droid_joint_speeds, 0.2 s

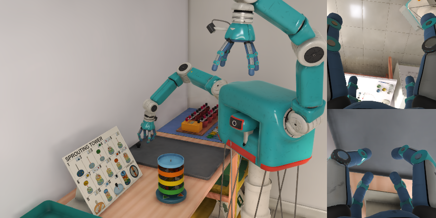R joints 46 99 -80 100 86 -49 -69, 353 -599 113, 11 -12 -99, 8 99 -11, 43, tips 0 -28 123, 28 0 123, 0 28 123, -28 0 123. L joints 161 52 -146 49 -29 115 -81, 394 335 715, 9 0 -100, 0 -100 0, 126, tips 0 73 123, 73 0 123, 0 -73 123, -73 0 123. Torso joints 524. Base. Camera 974 1163 916, -37 -88 -31, -92 39 -2

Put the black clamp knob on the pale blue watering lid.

[-0.23, -0.19, -0.03, -0.87, 0.48, 0.28, -0.86, 0.66, 0.000, 0.000, 0.000, 0.000, 0.000, 0.000, 0.000, 0.000, 0.000, 0.000, 0.000, 0.000, 0.00, 0.00, 0.00, -0.01, 0.00, 0.00, 0.00, 0.00, 0.000, 0.000, 0.000, 0.000, 0.000, 0.000, 0.000, 0.000, 0.000, 0.000, 0.000, 0.000, 0.000, 0.000, 0.000, 0.00]
